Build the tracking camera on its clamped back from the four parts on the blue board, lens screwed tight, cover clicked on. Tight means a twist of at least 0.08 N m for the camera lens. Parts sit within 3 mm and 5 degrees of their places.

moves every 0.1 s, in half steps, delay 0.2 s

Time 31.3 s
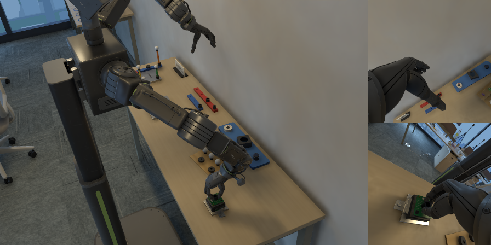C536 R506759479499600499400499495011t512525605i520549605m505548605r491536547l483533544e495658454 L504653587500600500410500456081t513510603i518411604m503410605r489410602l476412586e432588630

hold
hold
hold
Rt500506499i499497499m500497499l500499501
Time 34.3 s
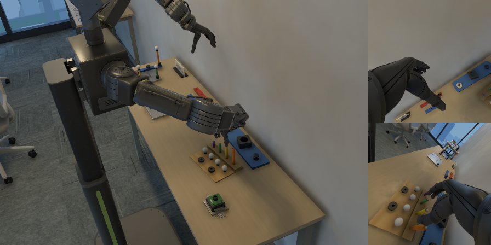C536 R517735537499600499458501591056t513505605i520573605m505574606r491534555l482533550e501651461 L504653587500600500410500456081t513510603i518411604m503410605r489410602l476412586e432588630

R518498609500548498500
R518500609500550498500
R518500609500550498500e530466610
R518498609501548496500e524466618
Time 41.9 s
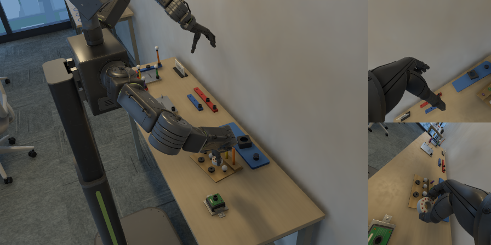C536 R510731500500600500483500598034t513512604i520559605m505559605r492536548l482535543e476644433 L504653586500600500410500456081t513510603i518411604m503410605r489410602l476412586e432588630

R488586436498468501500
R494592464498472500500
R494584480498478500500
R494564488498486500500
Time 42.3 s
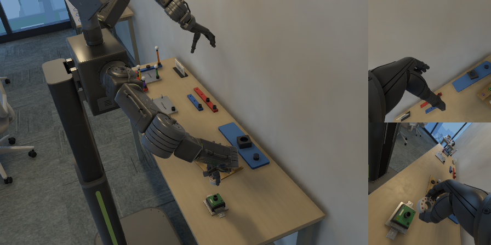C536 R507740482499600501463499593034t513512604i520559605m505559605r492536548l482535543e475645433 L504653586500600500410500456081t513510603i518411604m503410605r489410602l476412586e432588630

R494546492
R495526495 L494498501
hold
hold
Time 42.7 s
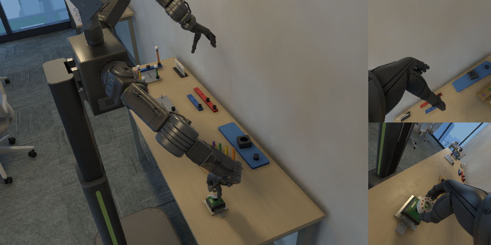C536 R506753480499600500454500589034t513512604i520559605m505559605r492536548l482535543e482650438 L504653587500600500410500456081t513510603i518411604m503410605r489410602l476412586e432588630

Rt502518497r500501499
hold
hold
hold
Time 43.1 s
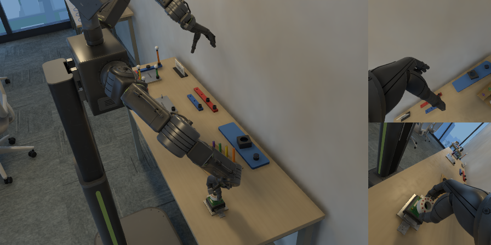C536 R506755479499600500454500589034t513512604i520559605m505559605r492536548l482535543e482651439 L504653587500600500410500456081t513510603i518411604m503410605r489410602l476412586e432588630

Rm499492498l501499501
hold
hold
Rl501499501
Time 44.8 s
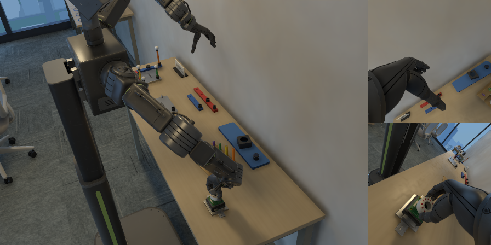C536 R506756480499600500448499585034t514512605i520559605m504559606r492536547l483533545e484652440 L504653587500600500410500456081t513510603i518411604m503410605r489410602l476412586e432588630

hold
R498504501
R498504501
R498506501
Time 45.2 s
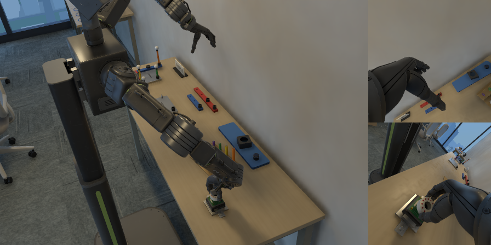C536 R506756480499600501447499585034t514512605i520559605m504559606r492536547l483533545e484653441 L504653587500600500410500456081t513510603i518411604m503410605r489410602l476412586e432588630

R498498501
hold
hold
hold
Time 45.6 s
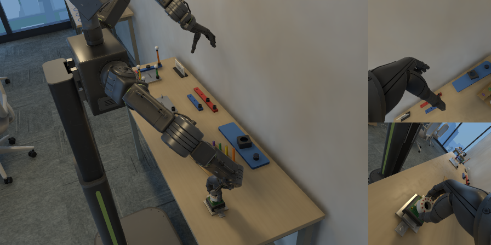C536 R506757480499600501447499585034t514512605i520559605m504559606r492536547l483533545e484653441 L504653587500600500410500456081t513510603i518411604m503410605r489410602l476412586e432588630

hold
hold
R498494500
R498490500
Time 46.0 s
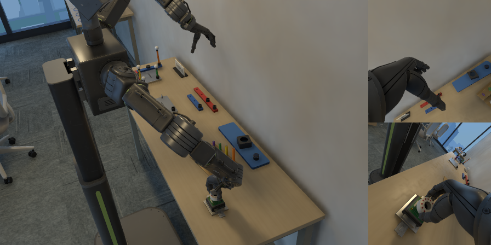C536 R506756480499600501447499585034t514512605i520559605m504559606r492536547l483533545e484653441 L504653587500600500410500456081t513510603i518411604m503410605r489410602l476412586e432588630

hold
hold
hold
hold
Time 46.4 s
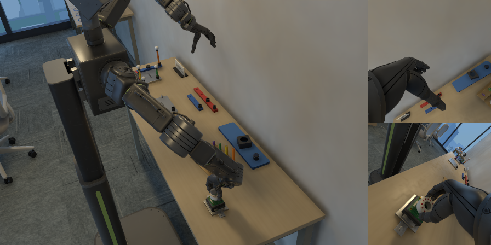C536 R506755480499600501447499585034t514512605i520559605m504559606r492536547l483533545e484652440 L504653587500600500410500456081t513510603i518411604m503410605r489410602l476412586e432588630

R498500501
R497502503501500502500
R497504503503500503500
hold
R498502501
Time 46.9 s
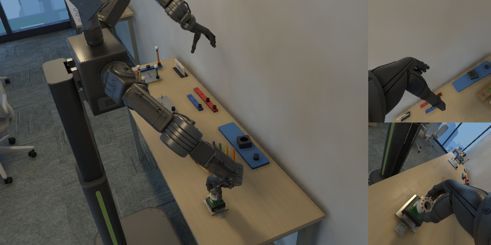C536 R506756480498600502447497585034t514512605i520559605m504559606r492536547l483533545e484653441 L504653587500600500410500456081t513510603i518411604m503410605r489410602l476412586e432588630

R496502501
R496504501
hold
R496506501
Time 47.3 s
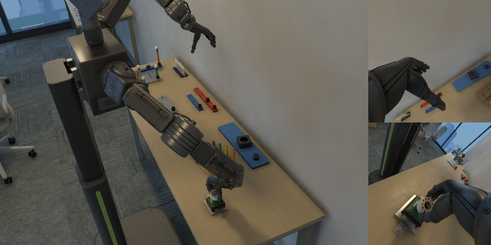C536 R506756481497600502447497585034t514512605i520559605m504559606r492536547l483533545e485653441 L504653587500600500410500456081t513510603i518411604m503410605r489410602l476412586e432588630

R498498500
hold
hold
hold
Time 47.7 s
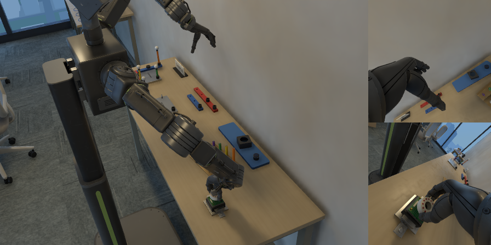C536 R506756481497600502447497585034t513512605i520559605m504559606r492536547l483533545e485653441 L504653587500600500410500456081t513510603i518411604m503410605r489410602l476412586e432588630

hold
hold
R496496501
R496494501
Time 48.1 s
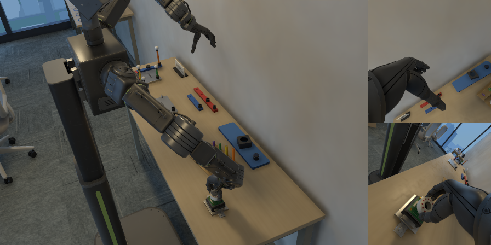C536 R506756480497600502447497585034t513512605i520559605m504559606r492536547l483533545e485653441 L504653587500600500410500456081t513510603i518411604m503410605r489410602l476412586e432588630

hold
hold
hold
hold
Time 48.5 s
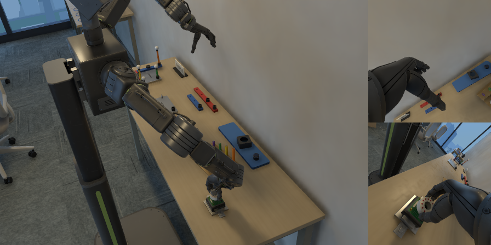C536 R506756480497600502447497585034t514512605i520559605m504559606r492536547l483533545e484653441 L504653587500600500410500456081t513510603i518411604m503410605r489410602l476412586e432588630

R498498501500500498500
R498500500
R498502500502500499500
hold
R498502501
R498502501
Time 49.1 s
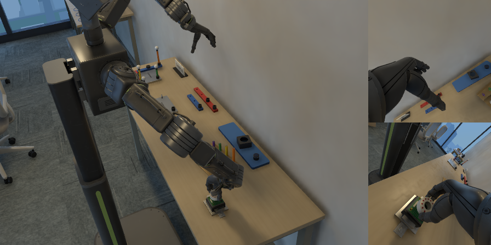C536 R506756480498600503447496585034t514512605i520559605m504559606r492536547l483533545e484653441 L504653587500600500410500456081t513510603i518411604m503410605r489410602l476412586e432588630

R498504501
R498504501
hold
R498502501
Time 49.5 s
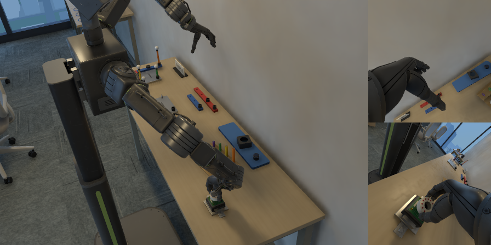C536 R506757480498600503447496585034t514512605i520559605m504559606r492536547l483533545e484653441 L504653587500600500410500456081t513510603i518411604m503410605r489410602l476412586e432588630

R498506501
R496508499
R496510499
R498510501
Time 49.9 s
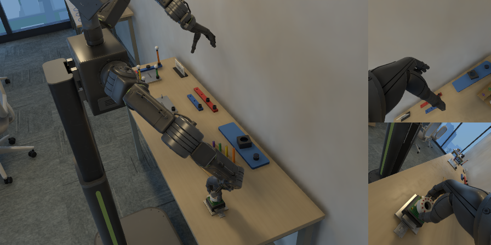C536 R506758480498600503447496585034t514512605i520559605m504559606r492536547l483533545e485654442 L504653587500600500410500456081t513510603i518411604m503410605r489410602l476412586e432588630

R498510501
R498508501
R498506500
hold
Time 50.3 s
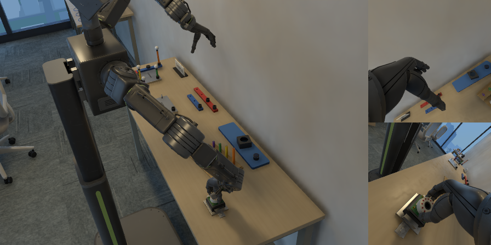C536 R506760481498600503447496585034t514512605i520559605m504559606r492536547l483533545e486655443 L504653587500600500410500456081t513510603i518411604m503410605r489410602l476412586e432588630

hold
R498498501
hold
hold
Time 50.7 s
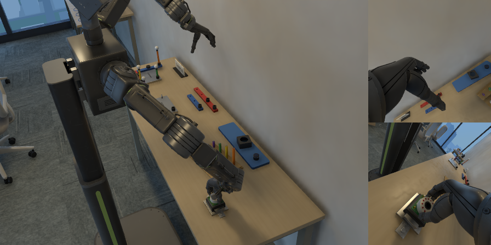C536 R506760481498600503447496585034t514512605i520559605m504559606r492536547l483533545e486656443 L504653587500600500410500456081t513510603i518411604m503410605r489410602l476412586e432588630

hold
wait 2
Rt501510499i500495499m500496499l500500501
R498496500t500501500i500499500m500499500l500500501
Rt500499500i500501500m500501500l500500499
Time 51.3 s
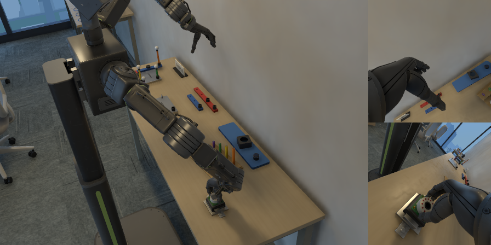C536 R506760481498600503447496585034t514512605i520559605m504559606r492536547l483533545e486655443 L504653587500600500410500456081t513510603i518411604m503410605r489410602l476412586e432588630

R498494500t500499500i500502500m500502500l500500499e491502494
R496482501t500499500i500503500m500502500e490496489
R496468501t500498500i500503500m500503500
R498448501500506500500t500493500i500509500m500511500r500500501l500500501
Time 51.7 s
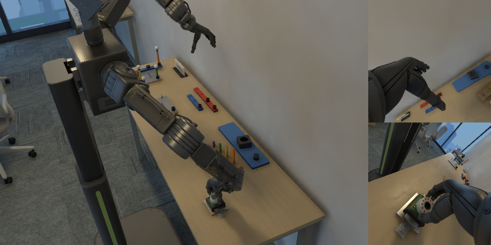C536 R506760480498600503447496585038t514510605i520561605m504561606r492536547l482533544e485655442 L504653587500600500410500456081t513510603i518411604m503410605r489410602l476412586e432588630

R498432501498516500500t499494500i500509500r500498505l500501503
R501414504498530500500t499498500m501508499r500499504l500500503
R507406514500540500500r500498506l500500503
R525420535500544500500t500502500
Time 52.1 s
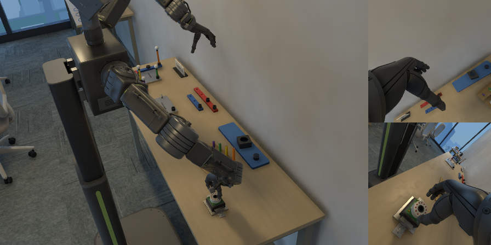C536 R506749481499600503454497589054t513505605i520570605m505571606r492535550l482533547e479649436 L504653587500600500410500456081t513510603i518411604m503410605r489410602l476412586e432588630

R544444559500546500500i500501500r500499504
R559470580500548500500t500501500l500500501
R565486589500548500500l500500502
R567496592500548500500
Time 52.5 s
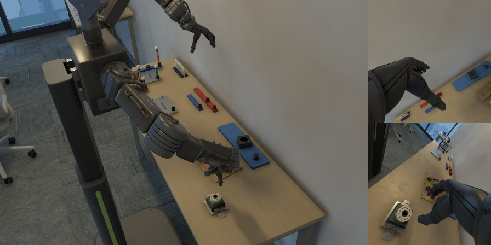C536 R511738487499600502476498597053t513506605i520571605m505572605r492534554l482533548e475645433 L504653586500600500410500456081t513510603i518411604m503410605r489410602l476412586e432588630

R567498592500548500500
R567498592500548500500e553516545
R567498592500548500500e560506553
R569498592499548498500e562502560
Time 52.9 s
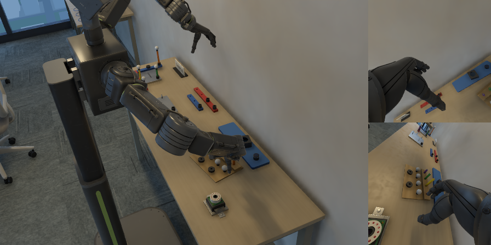C536 R523738502499600502504498600053t513507605i520572605m505572605r492534555l482533550e481648438 L504653587500600500410500456081t513510603i518411604m503410605r489410602l476412586e432588630

R569498592499548498500e566496569
R569498592499548498500e566496577
R569498592499548498500e558506577
R569502592499548498500
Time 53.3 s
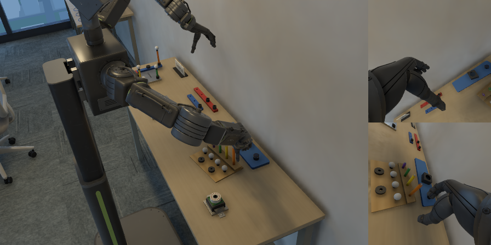C536 R535738517499600501532499595053t513507605i520572605m505572605r492534555l482533550e491649447 L504653587500600500410500456081t513510603i518411604m503410605r489410602l476412586e432588630

R567510590499548498500
R559532580500548498500
R549556565499548498500
R534568547499548498500
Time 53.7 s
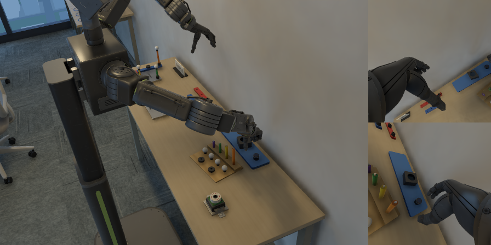C536 R547739532499600501557500582053t513507605i520572605m505572605r492534555l482533550e501651460 L504653587500600500410500456081t513510603i518411604m503410605r489410602l476412586e432588630

R525568533499548498500
R515558522499542498500
R509546514499532498500
R504528509499520498500
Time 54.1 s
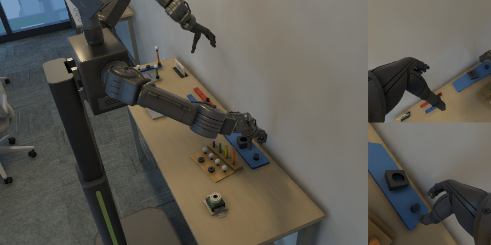C536 R553749541499600500577501564053t513507605i520572605m505572605r492534555l482533550e503663471 L504653587500600500410500456081t513510603i518411604m503410605r489410602l476412586e432588630

hold
hold
hold
hold
